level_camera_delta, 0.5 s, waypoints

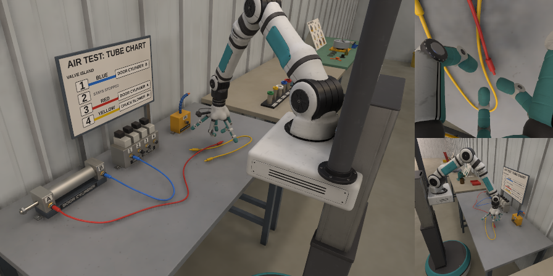R 67 701 1301, 0 100 0, 49 0 87, 37, tips 0 -27 133, 112 -36 130, 15 21 133, -16 22 133, -113 -37 129. Base. Camera 771, 1 49 87, 100 -3 0

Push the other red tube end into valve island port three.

R483497482500494500503t500499500i501500499m501502500r499501500l500501501 B500500500
